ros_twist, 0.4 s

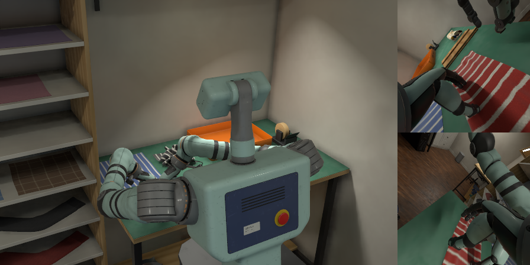R 467 33 77, 0 2 -100, 1 100 2, 52, tips 13 7 104, 18 72 105, 3 72 105. L 589 55 13, 0 -1 -100, 0 100 -1, 52, tips 15 -7 104, 18 -71 105, 4 -71 105. Base. Camera -784 619 1013, 78 -44 -44, -48 -87 2

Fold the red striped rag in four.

right_twist: {linear: {x: 0.000, y: 0.000, z: 0.000}, angular: {x: 0.00, y: 0.00, z: 0.00}}
right_gripper: {position: 0.053}
right_thumb: {thumb_x: 0.000, thumb_y: 0.000, thumb_z: 0.000}
right_index: {index_x: 0.000, index_y: 0.000, index_z: 0.000}
right_middle: {middle_x: 0.000, middle_y: 0.000, middle_z: 0.000}
left_twist: {linear: {x: 0.009, y: 0.000, z: 0.001}, angular: {x: 0.00, y: 0.00, z: 0.00}}
left_gripper: {position: 0.052}
left_thumb: {thumb_x: -0.002, thumb_y: 0.000, thumb_z: 0.000}
left_index: {index_x: 0.000, index_y: 0.000, index_z: 0.000}
left_middle: {middle_x: 0.000, middle_y: 0.000, middle_z: 0.000}
cmd_vel: {linear: {x: 0.000, y: 0.000}, angular: {z: 0.000}}
